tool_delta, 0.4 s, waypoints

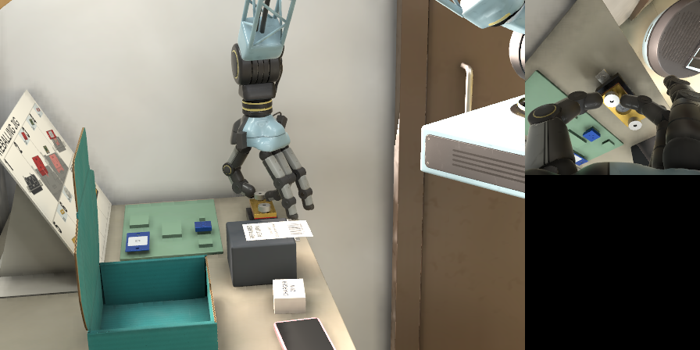R -21 598 1674, 1 100 0, 83 -1 -57, 26, tips 0 -27 157, 30 94 177, 0 22 160, -30 94 177. Camera 642, -1 31 95, 100 3 0

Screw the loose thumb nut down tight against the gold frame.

R499501490500500500503t500501501i500522487m500503500r500523487
